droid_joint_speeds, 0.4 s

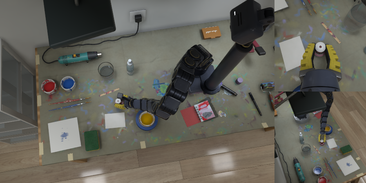R joints -32 20 -15 34 -117 13 32, 382 68 46, 66 -37 -66, -51 -86 -2, 23. Camera 346 412 1227, -5 -31 -95, -99 16 0

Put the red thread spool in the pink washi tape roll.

[-0.12, 0.07, 0.03, -0.02, 0.23, 0.09, -0.04, 0.96]
